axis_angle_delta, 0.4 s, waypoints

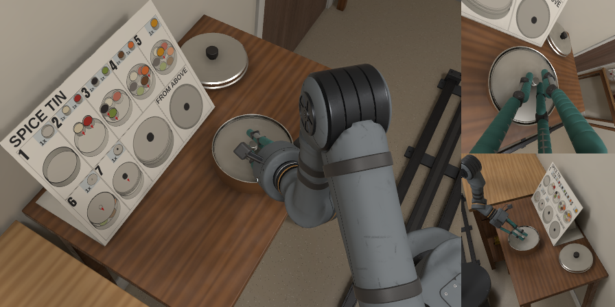R 487 -190 71, 64 -51 -58, 46 -36 81, 24. Camera 240 318 914, 27 -46 -85, -86 -52 0

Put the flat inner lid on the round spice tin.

position: 0.0 -0.1 0.0; rotation: 0.50 0.86 0.03 0.1; gripper: 3.9
